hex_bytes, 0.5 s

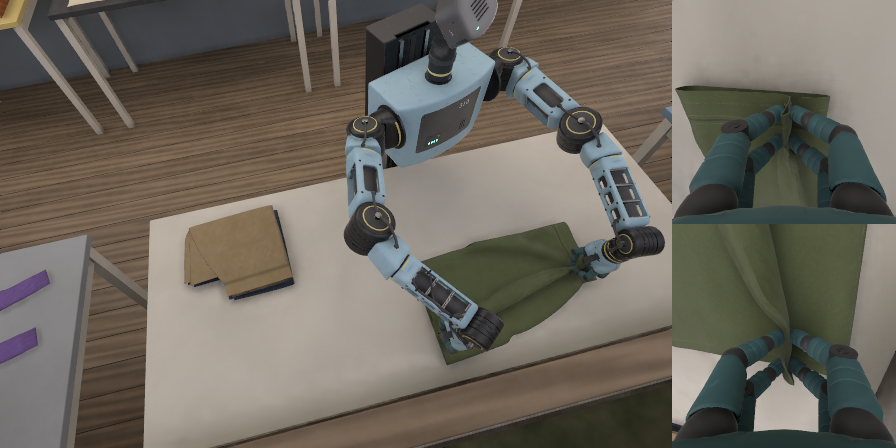R 238 1011 293, -5 97 25, 21 26 -94, 1, tips 18 -5 131, 19 12 131, -19 11 131, -19 -5 131. L 620 1011 473, -5 97 22, 21 22 -95, 1, tips 19 12 130, 19 -5 132, -19 -6 132, -19 11 131. Base. Camera 1041, -5 85 53, 100 6 0

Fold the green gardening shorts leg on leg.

7FD8277F87E07F9801EB57FC5818FE800AB097A800AB49898005139A27FB8247F47EF80B7F9EA3803A278D780051299E80052599C800AB6981800800800
